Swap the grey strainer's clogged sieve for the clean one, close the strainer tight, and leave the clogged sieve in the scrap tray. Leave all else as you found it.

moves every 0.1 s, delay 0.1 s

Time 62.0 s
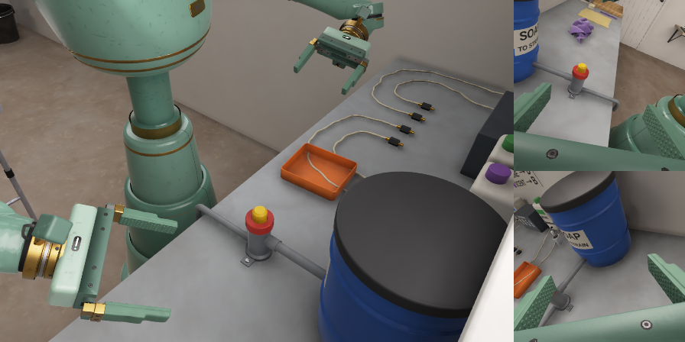C542 R473608325591541511505515401110e379558369 L535608446443536427419488557110e507566521

hold
B499501496
B498505486
B496510473
B494515460
B493519448
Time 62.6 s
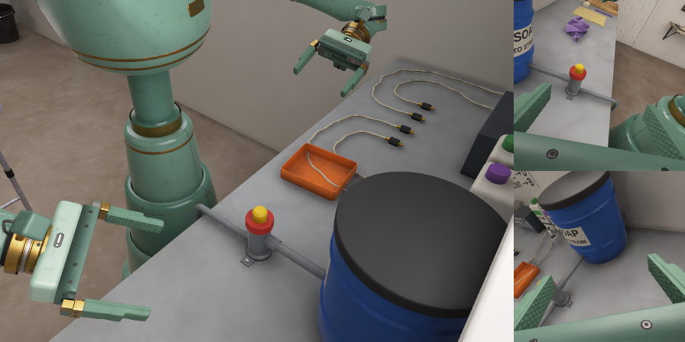C542 R466608326591541506500515401110e375558374 L534608444439536430422488562110e509566520

B492523437
B490525429
B489527425
B490528423
B490529423
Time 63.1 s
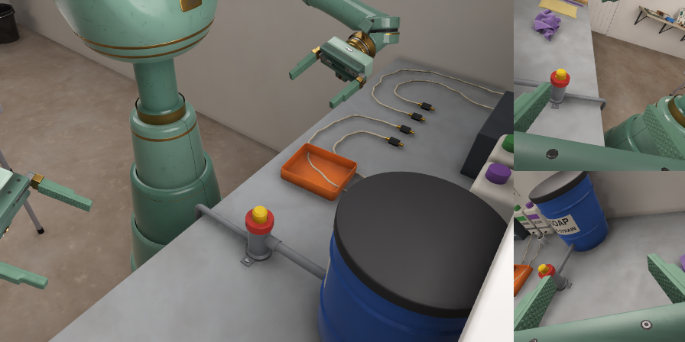C542 R430608339589541481473515405110e355558411 L527608434422536449442488580110e525566514

B490527426
L501500500 B491525433
B492521441
B493517452
B495513464
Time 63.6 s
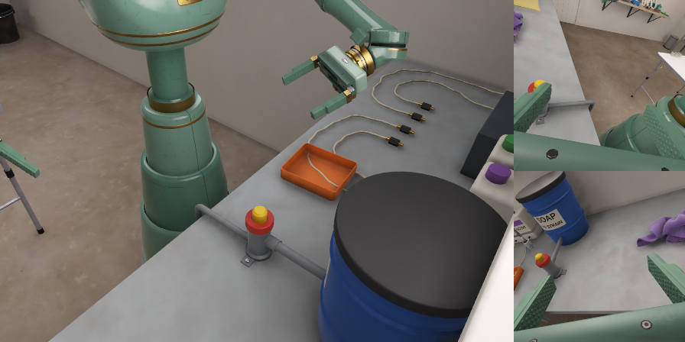C542 R405608356583541462453515413110e348558440 L521608428413536467460488591110e535566507

B497508478
hold
hold
hold
hold
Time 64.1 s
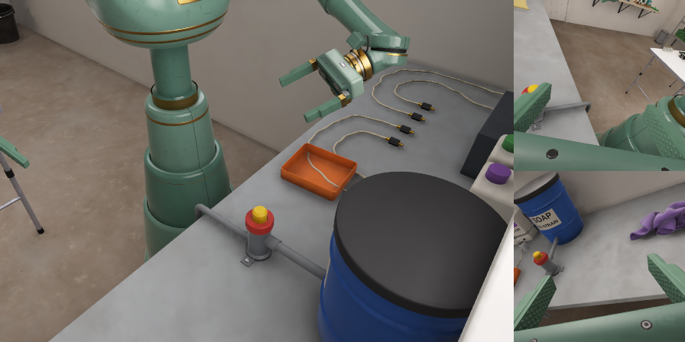C542 R400608360581541458448515416110e347558451 L519608426411536472465488593110e538566504

hold
hold
hold
hold
R500501500 L500500500
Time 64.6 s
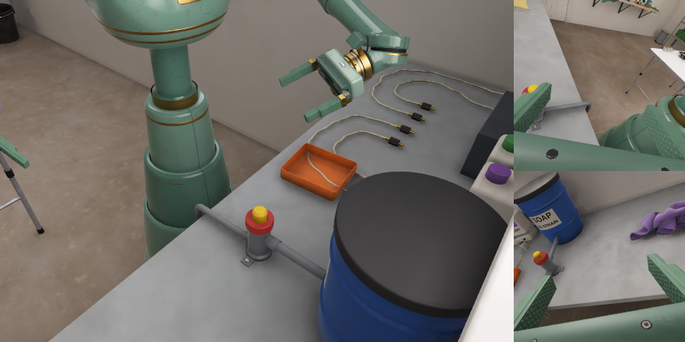C542 R400608360581541458449515416110e347558450 L519608426411536472465488593110e538566504

R500504501e498502499 L500504500e505502501
R500510501e496506498 L500511500e509506503
R500517500e495512497 L500518501e510513504
R500523500e497517497 L500523501e508517502
R500528500e499520497 L500527500e506518499
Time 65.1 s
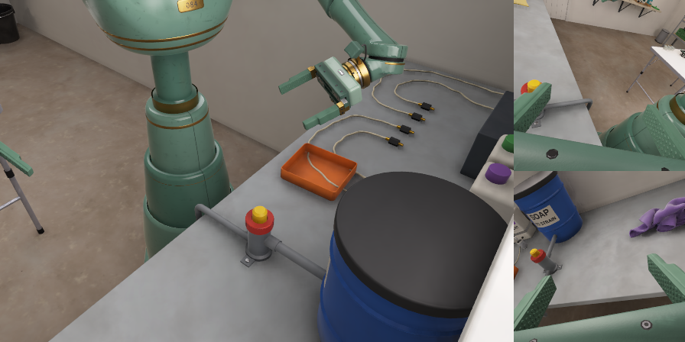C542 R400615360581541458449515416110e345562449 L519615426411536472465488593110e541571504

R500525500e499520497 L501525500e505518499
R500521500e499519498 L500522500e505519501
R500520501e498519499 L500520500e504520502
R500521501e498519499 L500520501e504520502
R500521500e499519499 L500521501e504520501
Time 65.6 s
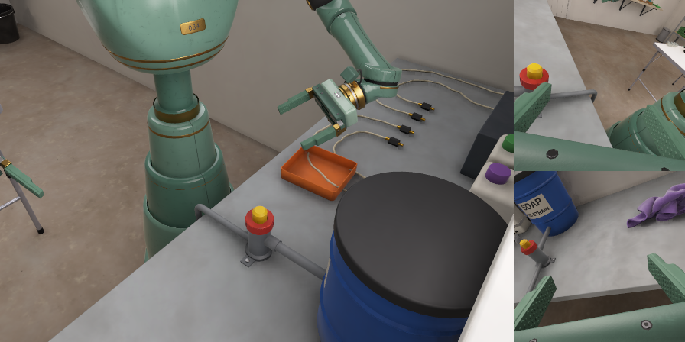C542 R400626361581541458449515416110e345571448 L519626426411536472465488593110e543579504

R500520500e499519499 L500521500e504519501
R500520500e499519499 L500520500e505519501
R500520500e499519499 L500520500e505520501
R500520500e499519499 L500520500e505520501
R500521500e499519499 L500521501e505520501
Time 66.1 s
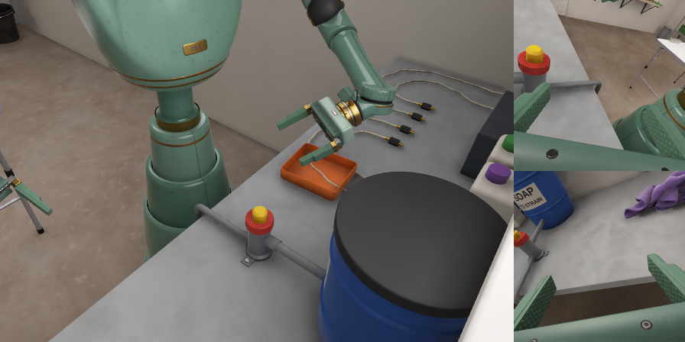C542 R400637360581541458449515416110e345581448 L519637426411536472465488593110e545589505

R500520500e499518499 L500520501e505519502
R499516500e498516500 L500516500e507518503
R500510500e496512500 L500510500e508514504
Le506506502
R500500501
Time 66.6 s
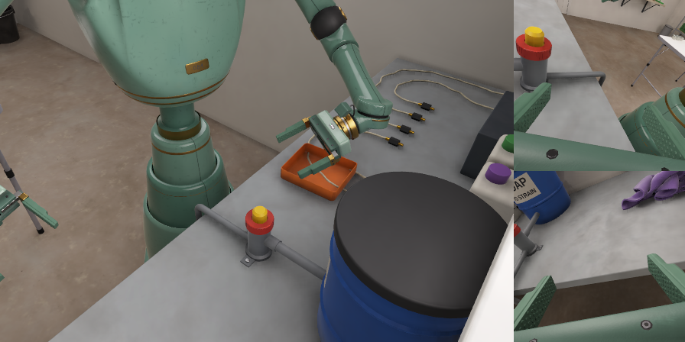C542 R400646360581541458448515416110e343589447 L519645426411536472465488593110e549599506

hold
hold
hold
R507499502503500499500 L501499500496501497460
R515497504508501497500 L503497499490503493500
